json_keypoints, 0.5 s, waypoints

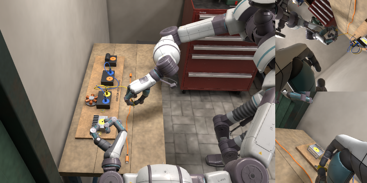R 700 167 84, 33 11 -94, 86 38 34, 0, tips 25 42 133, 28 67 136, 9 55 79. L 810 404 229, 66 -71 24, 73 68 -1, 11, tips 24 -36 133, 26 -80 135, 9 -54 92. Base. Camera 657 1020 972, 1 -73 -68, -100 -3 1
{"right": {"points": [661.0, 153.0, 196.8, 691.4, 163.0, 80.7, 708.6, 170.5, 87.6], "thumb": [25.1, 42.4, 133.5], "index": [28.0, 67.0, 136.3], "middle": [8.8, 55.5, 79.1]}, "left": {"points": [731.1, 488.9, 200.1, 821.4, 414.0, 229.4, 799.1, 393.2, 229.5], "thumb": [24.0, -36.3, 133.5], "index": [26.2, -80.1, 135.3], "middle": [8.8, -54.3, 92.4]}, "base": [0.0, 0.0, 0.000]}

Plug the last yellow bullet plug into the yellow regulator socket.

{"right": {"points": [664.2, 180.0, 203.1, 720.6, 178.9, 96.7, 733.7, 191.2, 105.4], "thumb": [25.6, 48.0, 130.9], "index": [28.9, 61.5, 133.0], "middle": [8.8, 55.0, 79.5]}, "left": {"points": [730.9, 489.1, 200.0, 821.4, 414.4, 229.2, 798.7, 393.3, 229.4], "thumb": [24.1, -36.0, 133.1], "index": [26.2, -80.0, 135.3], "middle": [8.8, -54.3, 92.5]}, "base": [0.0, 0.1, 0.000]}
